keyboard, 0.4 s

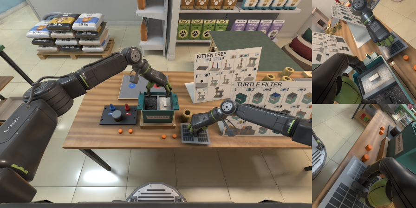R 207 646 313, -1 100 -1, -100 -1 0, 10, tips 15 33 125, 23 59 125, 6 58 126, -10 41 59, -22 40 53. L 10 482 433, 0 100 -1, -100 0 0, 67, tips 15 -6 124, 23 -88 126, 7 -88 126, -10 -40 66, -21 -39 60. Base. Head 0 52. Camera 681, 0 79 61, 100 0 0

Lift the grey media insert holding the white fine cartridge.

R> a1 f9 q3 x10 L> f6 x29 thumb 0 -16 0 index 0 16 0 middle 0 18 0
